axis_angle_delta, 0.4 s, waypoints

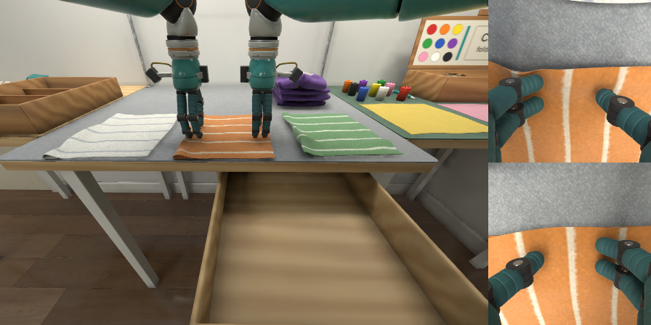R 602 -38 801, 0 0 -100, -100 1 0, 47, tips 0 -33 146, 12 32 146, -12 32 147. L 598 117 802, 1 -1 -100, 100 -1 1, 48, tips 0 33 145, 12 -32 147, -12 -32 147. Base. Head 0 35. Camera 190 0 977, 82 0 -57, 0 -100 0

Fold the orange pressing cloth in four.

right position: 0.0 0.0 -0.4; rotation: -0.71 -0.11 0.69 0.6; thumb: 0.0 0.0 0.0; index: 0.0 0.0 0.0; middle: 0.0 0.0 0.0
left position: 0.1 0.0 -0.4; rotation: -0.08 -0.77 0.63 0.8; gripper: 4.8; thumb: 0.0 0.0 0.0; index: 0.0 0.0 0.0; middle: 0.0 0.0 0.0
